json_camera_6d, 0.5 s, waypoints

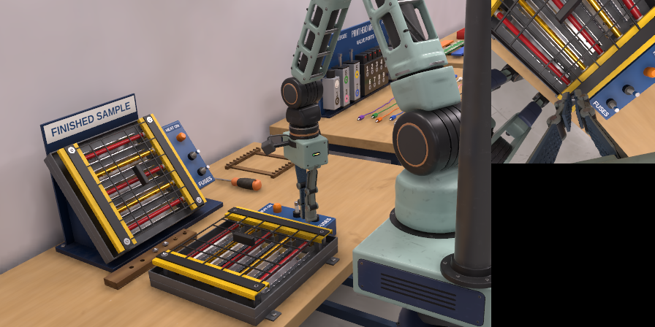R 141 108 1357, 8 93 36, -41 -30 86, 8. Base. Camera 714, -8 -93 -36
{"arm": {"position": [0.141, 0.108, 1.357], "rotation": [-0.907, 0.220, -0.359, -0.413, -0.296, 0.861], "gripper": 0.008}, "base": [0.000, 0.000, 0.000]}

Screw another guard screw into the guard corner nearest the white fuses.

{"arm": {"position": [0.168, 0.114, 1.353], "rotation": [-0.872, 0.247, -0.424, -0.482, -0.271, 0.833], "gripper": 0.005}, "base": [0.000, 0.000, 0.000]}
